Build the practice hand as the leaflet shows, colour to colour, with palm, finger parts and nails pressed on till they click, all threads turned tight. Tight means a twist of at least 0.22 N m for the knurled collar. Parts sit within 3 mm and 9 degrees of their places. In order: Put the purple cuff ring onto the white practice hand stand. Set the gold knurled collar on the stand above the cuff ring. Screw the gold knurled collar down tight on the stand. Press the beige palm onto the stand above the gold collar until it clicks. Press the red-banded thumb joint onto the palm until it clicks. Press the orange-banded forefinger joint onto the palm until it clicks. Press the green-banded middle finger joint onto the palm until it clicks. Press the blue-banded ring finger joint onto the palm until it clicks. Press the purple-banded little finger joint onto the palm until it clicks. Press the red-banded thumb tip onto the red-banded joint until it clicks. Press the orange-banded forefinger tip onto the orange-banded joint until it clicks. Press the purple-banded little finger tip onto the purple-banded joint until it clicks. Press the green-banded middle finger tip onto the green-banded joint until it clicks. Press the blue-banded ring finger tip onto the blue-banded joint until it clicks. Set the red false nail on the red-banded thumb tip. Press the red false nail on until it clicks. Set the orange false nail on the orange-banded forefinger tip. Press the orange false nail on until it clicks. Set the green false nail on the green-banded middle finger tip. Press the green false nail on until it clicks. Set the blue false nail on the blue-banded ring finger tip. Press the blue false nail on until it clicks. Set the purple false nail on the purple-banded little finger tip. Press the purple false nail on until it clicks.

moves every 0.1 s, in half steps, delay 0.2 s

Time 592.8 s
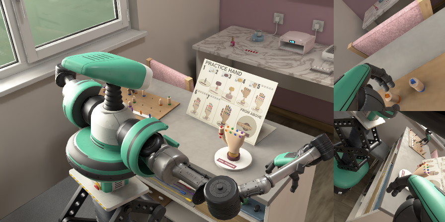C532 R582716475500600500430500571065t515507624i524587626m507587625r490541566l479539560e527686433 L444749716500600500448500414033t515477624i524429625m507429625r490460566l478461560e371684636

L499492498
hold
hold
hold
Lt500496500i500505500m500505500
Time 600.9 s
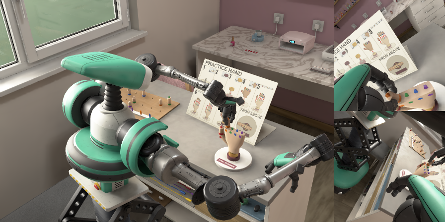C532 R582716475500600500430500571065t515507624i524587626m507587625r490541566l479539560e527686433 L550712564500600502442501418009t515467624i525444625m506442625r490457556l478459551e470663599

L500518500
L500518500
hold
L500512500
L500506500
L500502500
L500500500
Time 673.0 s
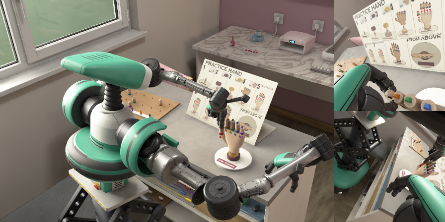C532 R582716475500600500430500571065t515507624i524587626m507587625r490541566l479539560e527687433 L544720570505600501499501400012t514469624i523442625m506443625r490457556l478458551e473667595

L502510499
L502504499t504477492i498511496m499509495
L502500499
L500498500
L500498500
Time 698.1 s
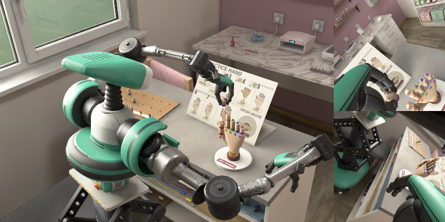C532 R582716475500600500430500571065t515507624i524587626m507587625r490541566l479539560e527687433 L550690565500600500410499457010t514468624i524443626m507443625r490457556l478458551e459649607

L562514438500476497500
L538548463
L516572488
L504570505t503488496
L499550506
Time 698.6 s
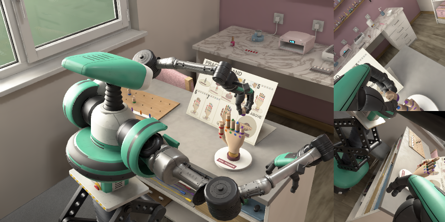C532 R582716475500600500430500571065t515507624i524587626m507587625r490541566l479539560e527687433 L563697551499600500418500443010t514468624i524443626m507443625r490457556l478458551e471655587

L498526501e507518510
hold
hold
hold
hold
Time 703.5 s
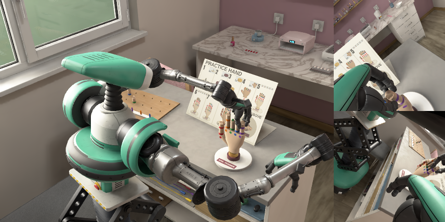C532 R582716475500600500430500571065t515507624i524587626m507587625r490541566l479539560e527687433 L562709552504600499427502432016t513470625i524439626m506440625r490457556l478458551e474665590

Lm500495500l501502506
Lr500500503l501501503
Lt501500500r500500502l500500503
L498494501r500500502l500500502
L498474501r500500502l501501503
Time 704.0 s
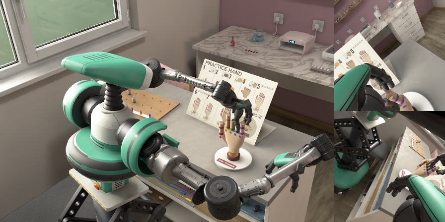C532 R582716475500600500430500571065t515507624i524587626m507587625r490541566l479539560e527687433 L562709552504600499427502432033t514477625i524429625m506430625r490460562l479460557e474665590

L498448501r500500502l501500501
L493422507r500500502l500500501
L481412521e480454510
L456444549e461450552
L434486572498500501500e448468592
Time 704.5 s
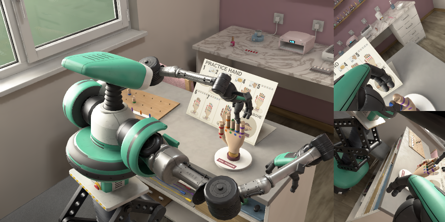C532 R582716475500600500430500571065t515507624i524587626m507587625r490541566l479539560e527687433 L561698553504600499427502432033t515477625i524429625m506430625r490460566l479461559e472659590

L422514586e441490609
L421522589e434504607
L420522587500500503500e429504596
L420522584e431522589
L420520584501502504500e425528584
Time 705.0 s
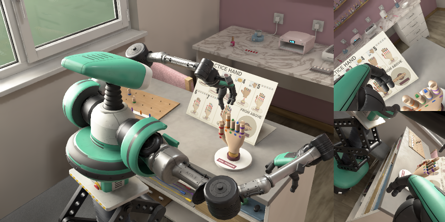C532 R582716476500600500430500571065t515507624i524587626m507587625r490541566l479539560e527687433 L544695573505600498427503432033t515477625i524429625m506430625r490460566l478461560e456655615

L420522587e417528577
L420524587e407524569
L422524586500500503500e403524560
L422526586e399524551
L422524586
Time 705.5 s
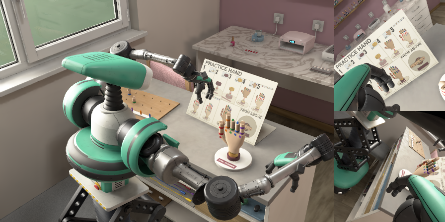C532 R582716475500600500430500571065t515507624i524587626m507587625r490541566l479539560e527687433 L525700595504600499426502433033t515477625i524429625m506430625r490460566l478461560e434661635

L422524583500502503500
L422528583
L423528585
L423530585500500503500
L422532583
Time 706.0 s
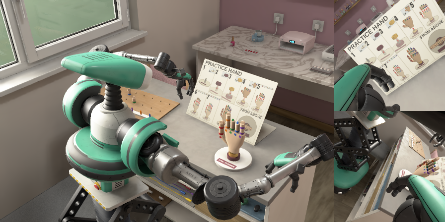C532 R582716475500600500430500571065t515507624i524587626m507587625r490541566l479539560e527686433 L505707618503600499425502433033t515477625i524429625m506430625r490460566l478461560e406671643

L422532583e396530486
L424532582501500502500e400526478
L425534584
L424536582501502502500
L424538582
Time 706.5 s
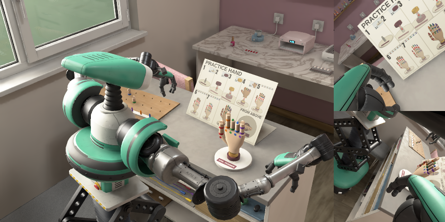C532 R582716475500600500430500571065t515507624i524587626m507587625r490541566l479539560e527687433 L485715640502600499425501434033t515477625i524429625m506430625r490460566l478461560e379679639

L424538582501500502500
L425540581
L425540581501500502500
L425540581
L424540582501500502500
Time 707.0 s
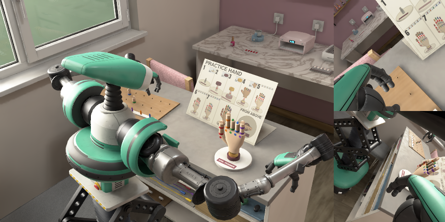C532 R582716475500600500430500571065t515507624i524587626m507587625r490541566l479539560e527687433 L467725662501600499425500434033t515477625i524429625m506430625r490460566l478461560e362685630

L424540582
L425542581
L431544575501500502500
L450556553
L471564528
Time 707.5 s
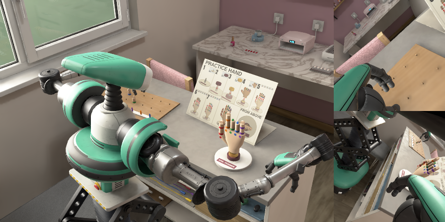C532 R582716475500600500430500571065t515507624i524587626m507587625r490541566l479539560e527687433 L448736684501600500424500435033t515477625i524429625m506430625r490460566l478461560e355686624

L490556510
L498538501
L502520499
hold
hold
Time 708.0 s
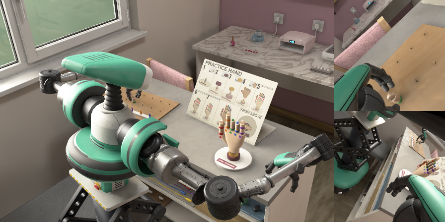C532 R582716475500600500430500571065t515507624i524587626m507587625r490541566l479539560e527687433 L443749689500600500424500434033t515477625i524429625m506430625r490460566l478461560e356686625

hold
hold
Re500498500 L499498498t500496500i500502500m500503500e498508497
L496496498t500494500i500504500m500505500
Lt500494500i500504500m500505500
Lt500495500i500504500m500505500
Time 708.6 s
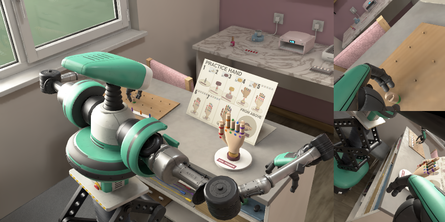C532 R582716475500600500430500571065t515507624i524587626m507587625r490541566l479539560e527686433 L443749689500600500424500434030t515475625i524430625m506431625r490460566l478461560e356688624

Lt500495500i500504500m500505500
Lt500495500i500504500m500505500
Lt500495500i500504500m500505500
Lt500499500i500504500m500505500
Li500504500m500500499
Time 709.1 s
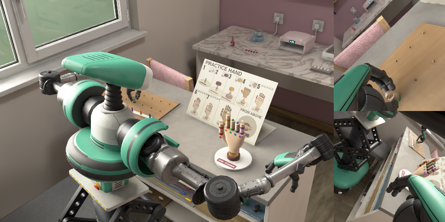C532 R582716475500600500430500571065t515507624i524587626m507587625r490541566l479539560e527686433 L442749689500600500424500434015t515468625i524437625m506439625r490460566l478461560e355687624

Li500505500m500499499
Li500503500
Lt500492498i500501499m500504499
Lt501488497i499502499m500506499r500500497l501500497
L500498500t501492498i499501499m500504499
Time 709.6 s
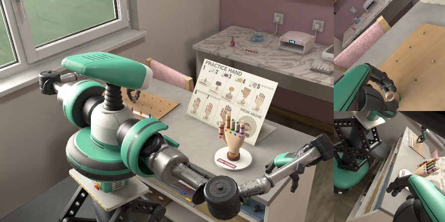C532 R582716475500600500430500571065t515507624i524587626m507587625r490541566l479539560e527686433 L442748689500600500424500434014t515468625i524441626m506439625r490460566l478461560e355687624

L500486500t500492498i499503499m499504499r500500497
L503470498i499504498m499505498r500500497l500500498
L513454488t500491497i499505498l500500498
L526446471m500505498r500500497l501499498
L547446449500502500500r500500497l501499498
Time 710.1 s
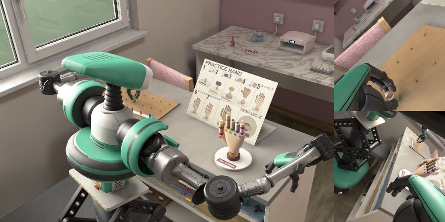C532 R582716475500600500430500571065t515507624i524587626m507587625r490541566l479539560e527686433 L443745689500600500425500434011t515467625i523440625m506440625r490460562l479460556e355687624

L563452430t501490497m500505498l500499498
L572456421t501489497m500506498r500499498l500500498
L573456420497502500500t501488496i499505498m500507497r500499498l500500498
L574456422l500499498
L573456420500502500500r500499499
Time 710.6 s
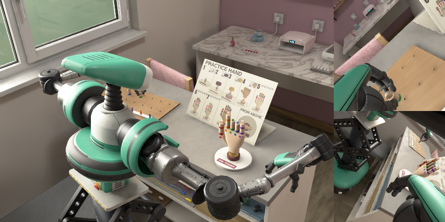C532 R582716475500600500430500571065t515507624i524587626m507587625r490541566l479539560e527686433 L456732673500600500424500435011t515466624i523440625m506441625r490459558l479459553e358686627

L573456420500502500500
L573456420
L572456421500502500500r499499499e562476539
L573458420500502500500e570468539
L573458420499502498500
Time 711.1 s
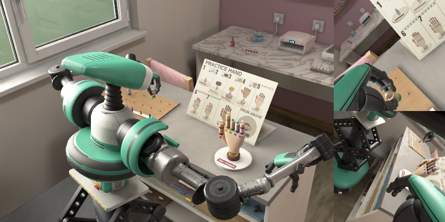C532 R582716475500600500430500571065t515507624i524587626m507587625r490541566l479539560e527686433 L475721652500600500423500436011t516466624i523440625m506441625r490458557l478458551e372683636

L572464419
L574462417500502500500
L574464417500504500500e602462518
L575464419e603458507
L575464419e603458500
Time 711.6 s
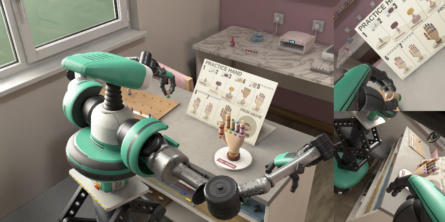C532 R582716475500600500430500571065t515507624i524587626m507587625r490541566l479539560e527686433 L493711630500600500422500438011t516466624i523440625m506441625r490458556l478458551e395674643

L574468417e607464492
L574470417500502500500e608466482
L574470417e605462471
L574474417499502498500e600468465
L575470416500502497500
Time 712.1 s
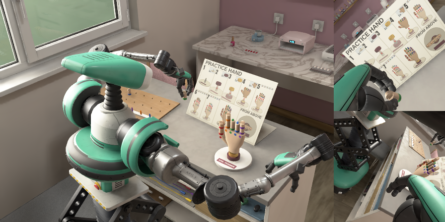C532 R582716475500600500430500571065t515507624i524587626m507587625r490541566l479539560e527686433 L512703609499600500421500439011t516466624i523440625m506441625r490458556l478458551e422664639

L575474416t500489497i499505499m500507497r500499500
L575476416502502499500
L575474416e584476435
L574474417500502497500e576474428
L574476417
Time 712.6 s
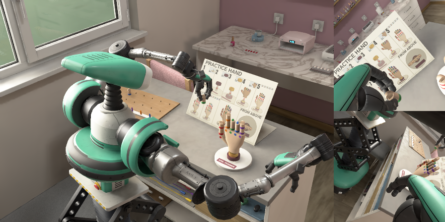C532 R582716475500600500430500571065t515507624i524587626m507587625r490541566l479539560e527686433 L531696586499600500420500440011t515467624i523440625m507441625r490457556l478458551e447657625

L575476416500502497500
L573478420
L561500434500502497500
L544526451
L524540475e520514476
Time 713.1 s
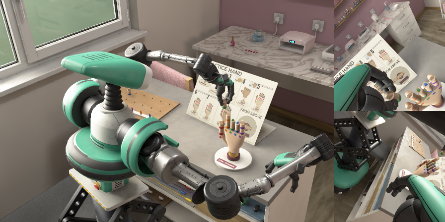C532 R582716475500600500430500571065t515507624i524587626m507587625r490541566l479539560e527686433 L549691564499600500419499441011t515467625i523440625m507441625r490457556l478458551e465655603

L508538494e506508495
L501524502499502498500
hold
L498500501
hold
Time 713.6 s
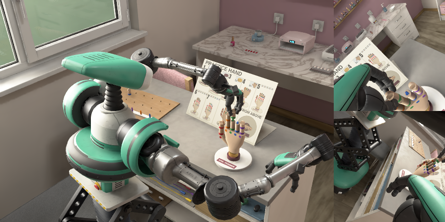C532 R582716475500600500430500571065t515507624i524587626m507587625r490541566l479539560e527686433 L554699559500600500419500442011t515467625i523440625m507441625r490457556l478458551e467658601

Lt500486496i499506499m499509496
L500498500503502500500t501478492i499509497m499512494
L500500500506504501500t501477492i499510497
L498500501507506503500i498510496m499513494
L498500501506506501500
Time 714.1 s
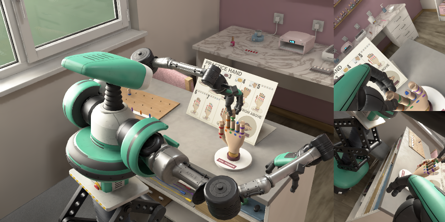C532 R582716475500600500430500571065t515507624i524587626m507587625r490541566l479539560e527686433 L554699559500600501418500443010t515466624i524441625m506441625r490457556l478458551e467657601

L500502500
L500504500
L500506500
L498506501
L498508501
